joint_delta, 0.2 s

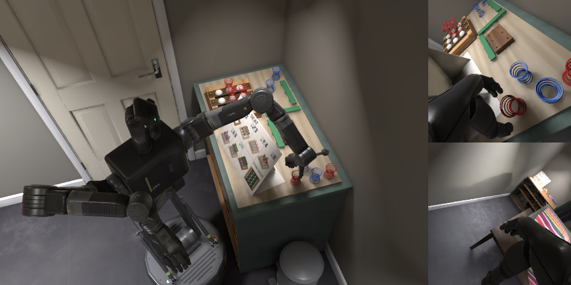R joints -10 146 39 114 -63 58 -124, 400 -174 463, 0 0 -100, 100 0 0, 96, tips 15 -12 123, 21 106 124, 4 106 125, -13 107 122, -28 104 102. L joints -50 129 6 84 117 -72 156, 367 542 126, 16 -10 -98, 86 -48 19, 61, tips 15 -8 124, 24 -85 125, 6 -85 125, -10 -40 66, -22 -39 60. Torso joints 369. Base. Camera 871 -322 1607, -49 37 -79, 68 73 -8

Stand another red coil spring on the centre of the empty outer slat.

R500499500500500500500500 L490496502501494515502499t500500500i500500500m500500500r500500500l500500500 B500500500
